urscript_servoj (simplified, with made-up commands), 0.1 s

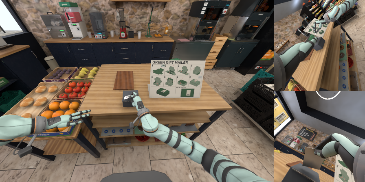R joints 28 24 -48 111 -46 -45 106, 507 9 1020, 79 46 -39, 44 0 90, 0, tips 13 34 104, 17 42 105, 3 46 104. L joints 46 110 -69 134 -32 12 105, 355 276 992, 18 -22 -96, -59 76 -28, 23, tips 47 -87 63, 22 -117 86, 4 -129 86. Torso joints 283. Base. Camera 123 -4 1418, 74 -5 -67, -6 -100 1
right: servoj([0.4951, 0.4139, -0.8369, 1.9362, -0.8053, -0.7907, 1.8452])
right: rq_move(255)
right: set_thumb([0.013, 0.034, 0.104])
right: set_index([0.017, 0.042, 0.105])
right: set_middle([0.003, 0.046, 0.104])
left: servoj([0.8037, 1.9197, -1.2005, 2.3391, -0.5655, 0.2136, 1.8290])
left: rq_move(181)
left: set_thumb([0.047, -0.087, 0.063])
left: set_index([0.022, -0.117, 0.086])
left: set_middle([0.004, -0.129, 0.086])
set_torso([0.283])
set_base([0.000, 0.000, 0.0000])

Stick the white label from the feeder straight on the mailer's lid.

right: servoj([0.5135, 0.4273, -0.8394, 1.9901, -0.7255, -0.8353, 1.7964])
right: set_thumb([0.014, 0.038, 0.103])
right: set_index([0.017, 0.038, 0.104])
left: servoj([0.8027, 1.9173, -1.2014, 2.3382, -0.5687, 0.2123, 1.8313])
left: rq_move(179)
left: set_index([0.022, -0.120, 0.081])
left: set_middle([0.004, -0.129, 0.085])
